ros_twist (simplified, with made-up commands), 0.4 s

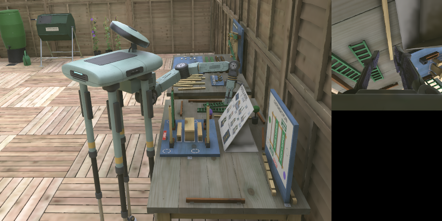R 688 -317 109, -23 0 -97, -91 -36 21, 39. Base. Camera -1114 -1500 962, 65 65 -39, 69 -72 -4

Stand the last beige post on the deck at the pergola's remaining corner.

twist: {linear: {x: -0.003, y: -0.118, z: -0.064}, angular: {x: 0.36, y: 0.08, z: 0.29}}
gripper: {position: 0.039}
cmd_vel: {linear: {x: 0.000, y: 0.000}, angular: {z: 0.000}}
